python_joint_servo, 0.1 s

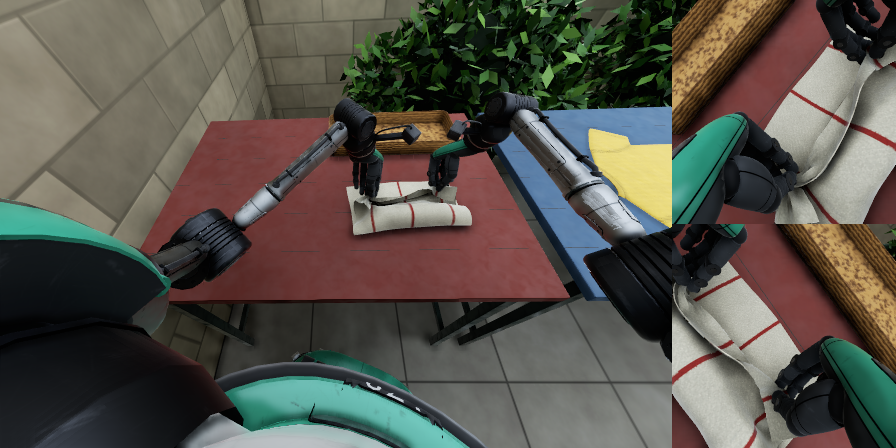R joints 71 7 -53 44 62 -77 -18, 609 -49 60, -31 -14 -94, 64 70 -32, 0, tips 18 46 120, 21 60 126, 4 55 125, -12 51 122, -28 53 109. L joints 42 20 -32 90 31 -92 35, 537 110 58, -32 -14 -94, -95 0 32, 0, tips 16 -43 122, 21 -53 126, 2 -47 125, -12 -47 122, -28 -49 109. Torso joints 268. Base. Camera 114 29 512, 53 24 -81, 36 -93 -4
right.servo_j([1.233, 0.130, -0.930, 0.763, 1.083, -1.345, -0.307])
right.gripper.move(0.000)
right.move_thumb(0.018, 0.046, 0.120)
right.move_index(0.021, 0.060, 0.126)
right.move_middle(0.004, 0.055, 0.125)
right.move_ring(-0.012, 0.051, 0.122)
right.move_little(-0.028, 0.053, 0.109)
left.servo_j([0.733, 0.346, -0.559, 1.573, 0.549, -1.609, 0.615])
left.gripper.move(0.000)
left.move_thumb(0.016, -0.043, 0.122)
left.move_index(0.021, -0.053, 0.126)
left.move_middle(0.002, -0.047, 0.125)
left.move_ring(-0.012, -0.047, 0.122)
left.move_little(-0.028, -0.049, 0.109)
torso.move(0.268)
base.move(0.000, 0.000, 0.000)

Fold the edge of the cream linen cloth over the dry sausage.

right.servo_j([1.227, 0.092, -0.940, 0.676, 1.077, -1.340, -0.336])
right.move_thumb(0.019, 0.064, 0.111)
right.move_index(0.020, 0.041, 0.119)
right.move_middle(0.005, 0.049, 0.121)
left.servo_j([0.707, 0.335, -0.553, 1.530, 0.571, -1.582, 0.602])
left.move_thumb(0.019, -0.065, 0.110)
left.move_index(0.019, -0.031, 0.117)
left.move_middle(0.005, -0.038, 0.120)
left.move_ring(-0.012, -0.048, 0.122)
left.move_little(-0.028, -0.050, 0.109)
